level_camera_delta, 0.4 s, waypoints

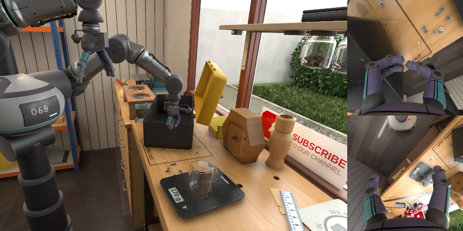R -183 104 510, 0 100 0, 46 0 89, 83, tips 0 -50 96, 8 49 97, -8 49 97. L 7 343 734, 0 100 0, -46 0 -89, 2, tips 0 7 84, 8 -7 85, -8 -6 85. Camera 462, 1 37 93, 100 -3 0

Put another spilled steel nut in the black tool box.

R500500500 L514552451500546500510t500505500i500495500m500494500
